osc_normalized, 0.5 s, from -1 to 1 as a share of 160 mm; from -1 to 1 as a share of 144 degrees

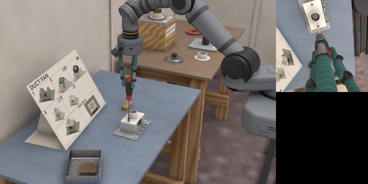R 635 3 1061, 1 0 -100, -88 -47 -1, 31. Base. Camera 2 1384 1792, 35 -82 -45, -91 -40 2

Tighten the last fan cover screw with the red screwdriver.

[0.004, -0.027, -0.004, -0.003, 0.002, 0.430, 1.00, 0.000, 0.000, 0.000]
